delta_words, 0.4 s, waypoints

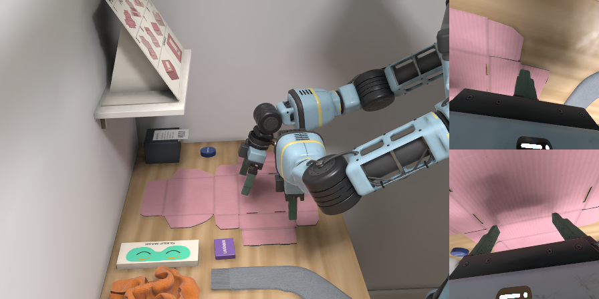R 18 899 1622, -34 94 -1, 2 0 -100, 110. L 138 888 1410, 0 100 0, 0 0 -100, 0. Base. Camera 1716, -2 44 90, 100 5 0

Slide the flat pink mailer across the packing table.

R left 1 down 9 tipaway 0 L right 0 tipaway 0 open 1
